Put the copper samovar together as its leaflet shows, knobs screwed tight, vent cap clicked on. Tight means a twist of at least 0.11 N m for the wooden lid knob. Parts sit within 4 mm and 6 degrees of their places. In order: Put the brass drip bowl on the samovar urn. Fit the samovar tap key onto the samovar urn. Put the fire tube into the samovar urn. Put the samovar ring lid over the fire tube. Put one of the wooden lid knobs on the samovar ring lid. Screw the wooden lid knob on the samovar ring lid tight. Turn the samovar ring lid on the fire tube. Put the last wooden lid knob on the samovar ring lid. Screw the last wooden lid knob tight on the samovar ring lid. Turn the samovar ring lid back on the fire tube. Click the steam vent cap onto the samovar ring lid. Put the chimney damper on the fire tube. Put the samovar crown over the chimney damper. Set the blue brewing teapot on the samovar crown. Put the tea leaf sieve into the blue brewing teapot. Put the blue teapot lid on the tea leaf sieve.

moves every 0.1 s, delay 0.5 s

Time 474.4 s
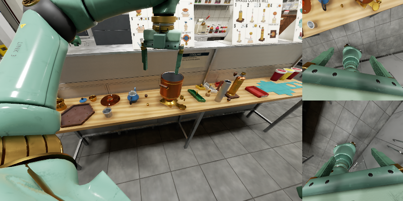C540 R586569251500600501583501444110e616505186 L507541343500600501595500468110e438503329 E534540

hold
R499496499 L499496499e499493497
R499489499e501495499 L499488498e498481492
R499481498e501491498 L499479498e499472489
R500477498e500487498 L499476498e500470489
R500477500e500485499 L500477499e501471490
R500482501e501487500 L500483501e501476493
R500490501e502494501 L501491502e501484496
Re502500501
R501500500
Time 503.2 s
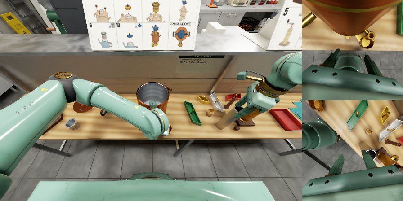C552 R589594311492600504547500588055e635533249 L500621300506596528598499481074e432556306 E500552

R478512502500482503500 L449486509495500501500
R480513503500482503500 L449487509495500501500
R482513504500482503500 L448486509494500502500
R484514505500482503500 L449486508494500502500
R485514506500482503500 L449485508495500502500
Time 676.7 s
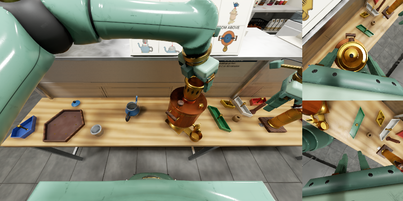C552 R613582309500600500570500572032e637536241 L542567325538590523551500414086e449515304 E500552

L499510500
L499506500
hold
hold
L500502500499500501516
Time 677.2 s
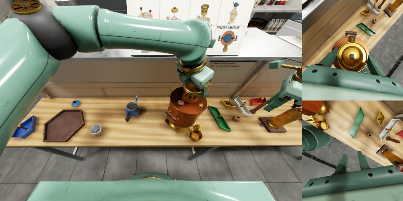C552 R613582309500600500570500572032e637536242 L542574325538590522551500414086e449519305 E500552

hold
hold
hold
hold
hold
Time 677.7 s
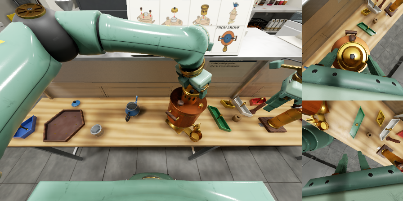C552 R613582310500600500570500572032e637536242 L542576325538590523551500414086e449520306 E500552

hold
L498492498
L495484497501500499500
L493478496
L491477495501501500500
L484487490500507500500
L477498486499513501500
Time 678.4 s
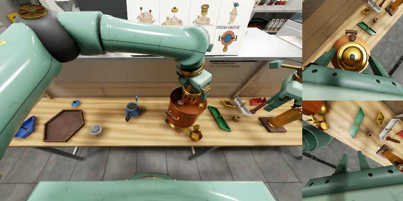C552 R613582309500600500570500572032e637536241 L542576325537590522551500414102e450520305 E500552

L472506484499517502500
L471510484499519502500
L472514486499519502500
L474517489499519502500
L476518492499519503500
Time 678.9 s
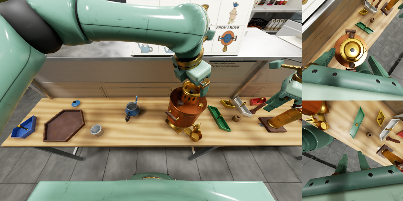C552 R613582309500600500570500572032e637536242 L534567321540590519542500409102e440516305 E500552

L477520494499519503500
L479521496500519503500
L479522498500519503500
L479522498500518503500
L479523499500518502500
